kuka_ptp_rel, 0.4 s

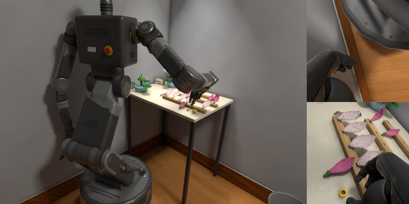R joints -42 46 33 103 91 -62 -43, 230 -445 819, -11 23 -97, 91 40 0, 19, tips 15 23 124, 15 71 125, 7 44 74, -10 40 66, -22 39 59. L joints -23 13 -30 33 -12 -13 43, -154 288 415, -67 10 -73, -74 -3 67, 96, tips 15 12 123, 21 -106 124, 4 -106 125, -13 -107 122, -28 -104 102. Torso joints 353. Base. Camera -910 -615 1256, 87 33 -36, 37 -93 3

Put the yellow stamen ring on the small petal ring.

R: PTP_REL {A1 0.04, A2 0.04, A3 -0.09, A4 0.29, A5 -0.17, A6 0.07, A7 0.38}
R: GRIP(18.5)
